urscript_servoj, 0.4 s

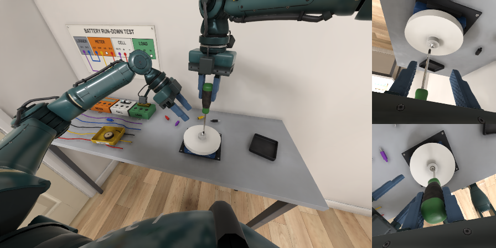R joints 129 -1 -113 66 -45 88 71, 466 42 1060, 0 -1 -100, -23 -97 1, 29. L joints 74 48 -58 103 106 -77 -33, 471 110 983, 6 -65 -76, 100 8 1, 56. Torso joints 305. Base. Camera 112 21 1242, 74 19 -65, 25 -97 0
servoj([2.2462, -0.0225, -1.9805, 1.1572, -0.7916, 1.5337, 1.2450]) # right
rq_move(188) # right
servoj([1.2992, 0.8378, -1.0143, 1.7918, 1.8434, -1.3471, -0.5820]) # left
rq_move(126) # left
set_torso([0.305])
set_base([0.000, 0.000, 0.0000])

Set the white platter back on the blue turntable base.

servoj([2.1723, 0.0100, -1.8576, 1.1581, -0.9139, 1.5977, 0.2970]) # right
rq_move(255) # right
